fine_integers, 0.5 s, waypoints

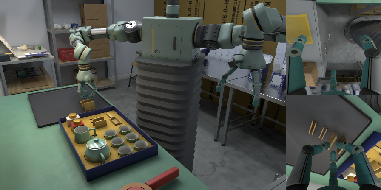R 291 -379 986, 0 0 -100, 52 85 0, 22, tips 0 -19 146, 16 9 146, -17 9 147. L 376 403 1181, 0 0 -100, 0 -100 0, 142, tips 0 82 147, 71 -41 147, -71 -41 147. Base. Camera 1157 428 1456, -82 -43 -38, -47 88 0
29145,-37906,98590,8458,30199,-33,2175,0,-1871,14649,1610,925,14629,-1686,949,14685,37579,40336,118074,-31410,-12,37,14210,0,8200,14657,7110,-4105,14652,-7109,-4105,14653,0,0,0

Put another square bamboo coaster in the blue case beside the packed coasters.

29145,-38007,95261,8461,30199,-36,2507,0,-2071,14649,1810,1025,14629,-1786,1049,14685,37570,40315,118092,-31406,-17,19,14210,0,8201,14656,7110,-4105,14652,-7109,-4104,14653,-1,-4,2
